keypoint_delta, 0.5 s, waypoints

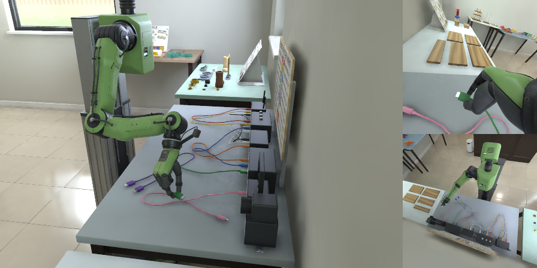R -85 578 845, 26 96 -12, -58 5 -81, 6, tips 16 33 123, 16 62 125, 6 45 63, -10 44 55. Base. Camera 663, 0 41 91, 100 0 0

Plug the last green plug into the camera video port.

R499500500496499496503499505t503514496i502486495m500500500r500500500 B539500500
